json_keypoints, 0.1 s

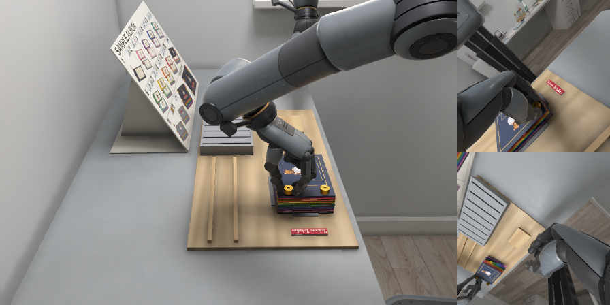R 490 -330 150, -9 96 -26, 2 -26 -97, 15, tips 17 31 124, 25 63 125, 6 62 125, -13 40 66. L 523 106 71, 0 0 -100, 99 -11 0, 13, tips 17 -32 124, 25 -62 125, 6 -61 124, -14 -42 57. Base. Camera 551 816 582, 10 -84 -53, -99 -11 -1
{"right": {"points": [500.7, -445.5, 180.9, 489.2, -325.6, 167.0, 490.0, -334.7, 132.8], "thumb": [16.9, 30.8, 123.8], "index": [24.9, 62.9, 124.9], "middle": [5.6, 62.4, 124.7], "ring": [-13.1, 40.0, 66.2]}, "left": {"points": [522.7, 105.7, 191.3, 539.3, 104.4, 71.3, 506.4, 108.0, 71.3], "thumb": [16.7, -31.7, 123.9], "index": [24.9, -62.0, 124.7], "middle": [5.6, -60.5, 124.4], "ring": [-13.5, -42.3, 56.8]}, "base": [0.0, 0.0, 0.000]}

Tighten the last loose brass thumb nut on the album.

{"right": {"points": [500.6, -445.0, 181.1, 489.0, -325.0, 167.3, 489.8, -334.2, 132.8], "thumb": [17.0, 30.7, 123.8], "index": [25.2, 63.2, 124.9], "middle": [5.6, 62.1, 124.7], "ring": [-13.3, 39.9, 66.5]}, "left": {"points": [522.0, 105.4, 191.2, 540.1, 110.2, 71.2, 504.0, 101.6, 71.1], "thumb": [16.7, -29.7, 123.9], "index": [24.9, -65.0, 124.7], "middle": [5.6, -64.5, 124.4], "ring": [-13.4, -42.4, 56.7]}}
